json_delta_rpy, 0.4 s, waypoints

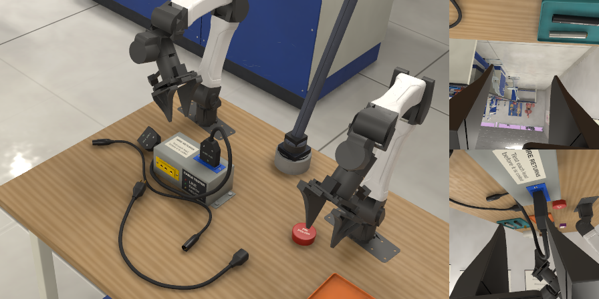R 266 -187 178, 10 68 -73, -100 6 -8, 48. L 311 351 206, 66 0 -75, 6 100 6, 69. Camera 1180 922 1234, -55 -55 -63, -74 67 6

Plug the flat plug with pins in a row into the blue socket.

{"done": true}
